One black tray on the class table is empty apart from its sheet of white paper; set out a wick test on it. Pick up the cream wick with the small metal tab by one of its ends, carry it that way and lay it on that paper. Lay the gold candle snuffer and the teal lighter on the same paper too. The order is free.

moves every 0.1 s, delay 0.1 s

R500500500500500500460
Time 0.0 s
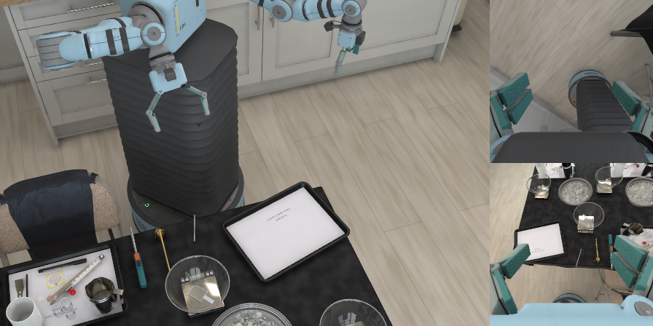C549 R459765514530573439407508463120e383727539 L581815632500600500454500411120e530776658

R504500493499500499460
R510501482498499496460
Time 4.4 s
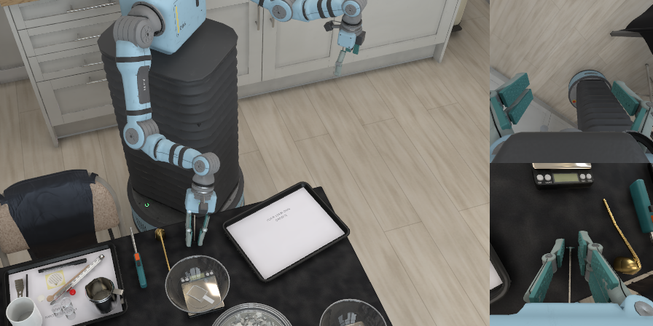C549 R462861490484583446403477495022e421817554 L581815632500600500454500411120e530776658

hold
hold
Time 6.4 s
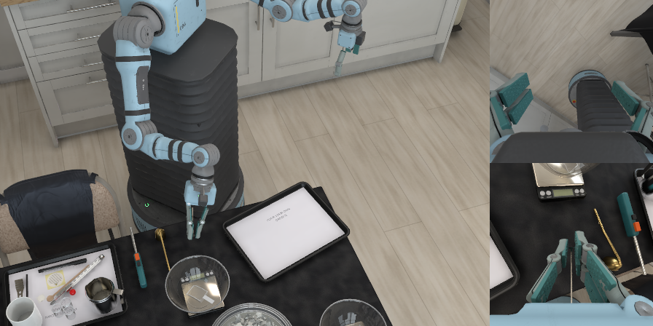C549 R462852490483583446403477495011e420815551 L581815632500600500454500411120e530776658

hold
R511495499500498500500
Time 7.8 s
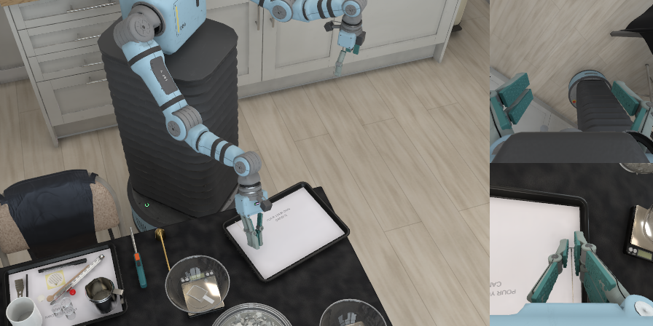C549 R508854483511583445418477448008e454805553 L581815632500600500454500411120e530776658

R505513499500499500500
R502511500
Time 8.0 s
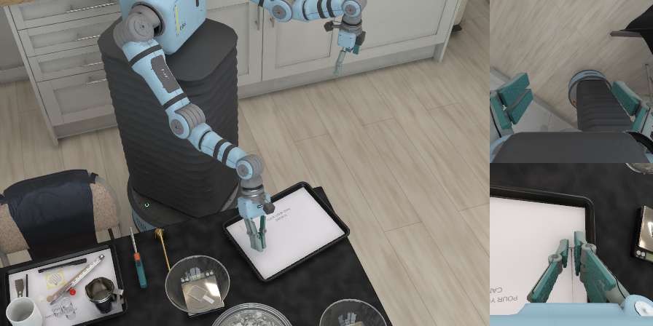C549 R510857483512583445418477448008e457803553 L581815632500600500454500411120e530776658

R501508500
hold
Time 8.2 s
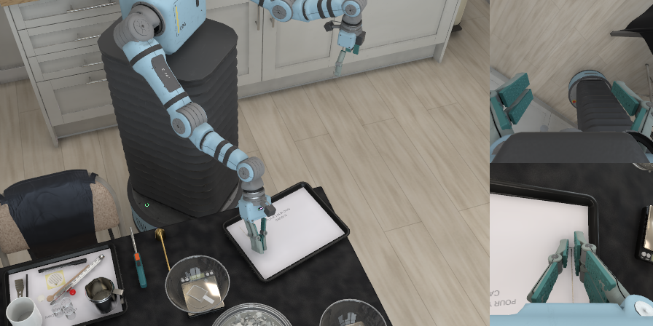C549 R510859482512583445418477447008e458802553 L581815632500600500454500411120e530776658

R499502501500500499513
hold
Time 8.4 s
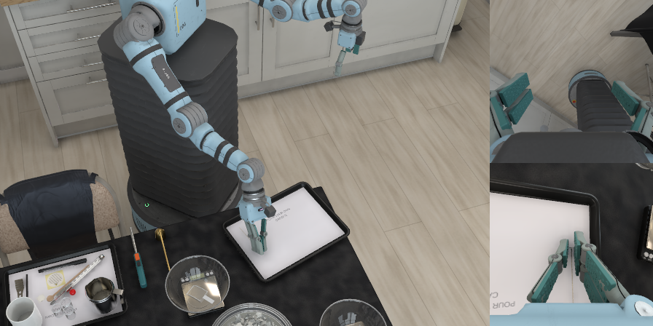C549 R510860482512583445418477447008e458801553 L581815632500600500454500411120e530776658

hold
hold
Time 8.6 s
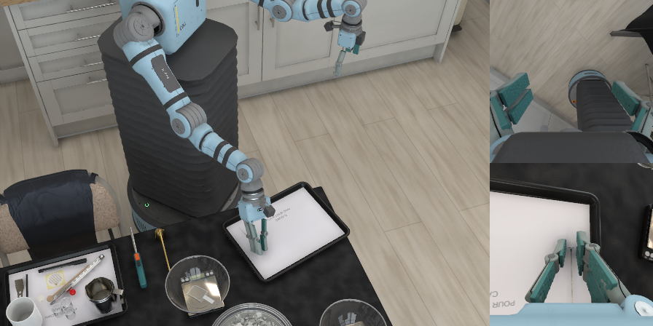C549 R510860483513583445418478447021e458802553 L581815632500600500454500411120e530776658

hold
hold
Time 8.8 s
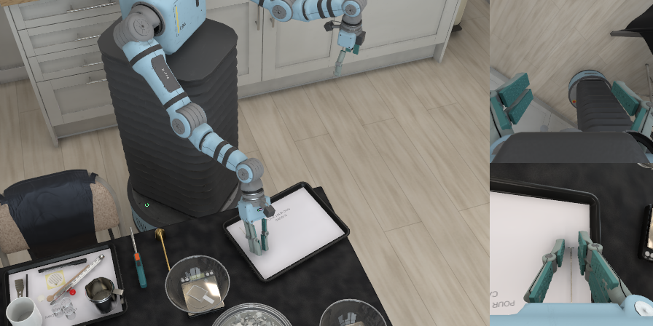C549 R510860483513583445418478447021e457802553 L581815632500600500454500411120e530776658

R500497500 L500498500
R500491500e502490499 L500492500e500492500
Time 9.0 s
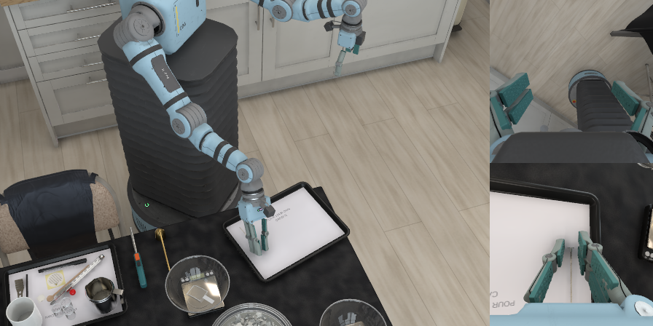C549 R510860483513583445418478447021e458802553 L581815632500600500454500411120e530776658

R500483500e502480500 L500483500e500483500
R500475500e501474500 L500475500e500476500
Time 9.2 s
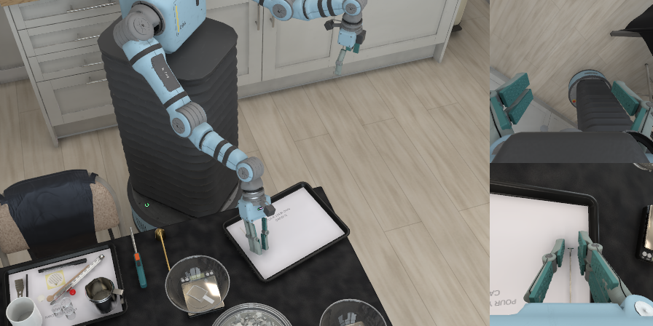C549 R510858482513583445418478447021e457801553 L581812632500600500454500411120e530775658

R499473501e500477500 L499473501e500475500
R499471501e499478500 L499471501e501474500
